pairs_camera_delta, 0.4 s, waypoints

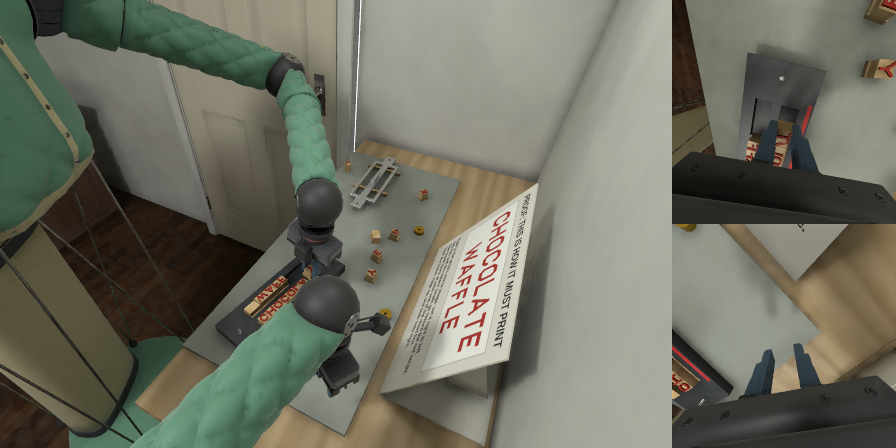R -14 265 637, -1 74 68, 51 58 -63, 28. L -55 99 838, -12 67 74, 77 53 -35, 19. Base. Camera 709, 1 -74 -67

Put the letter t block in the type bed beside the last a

R: position x=+0 y=+0 z=+0 | L: position x=+1 y=+13 z=+9 rotation rx=+0.0 ry=+0.5 rz=+0.4 grip=-6 | base forward=+0 left=+0 turn_left=+0.0
